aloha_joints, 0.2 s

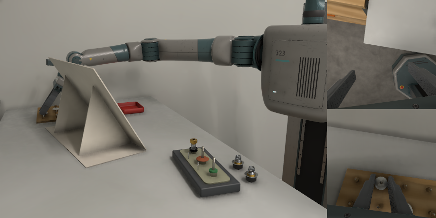R joints 90 72 -96 58 -89 48 3, 693 -803 27, 56 -18 -81, -30 -95 0, 31. L joints -16 129 23 122 124 -74 40, 446 370 198, 0 0 -100, 0 -100 0, 128. Torso joints 557. Base. Camera 1051 489 361, -60 -76 -26, -79 62 -1
[-0.273, 2.254, 0.408, 2.126, 2.170, -1.286, 0.705, 1.00, 1.568, 1.265, -1.679, 1.007, -1.547, 0.846, 0.061, 0.24, 0.557, 0.000, 0.000, 0.000]

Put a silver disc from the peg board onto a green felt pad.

[-0.273, 2.254, 0.407, 2.126, 2.170, -1.286, 0.705, 1.00, 1.588, 1.267, -1.673, 1.008, -1.555, 0.870, 0.060, 0.01, 0.557, 0.000, 0.000, 0.000]
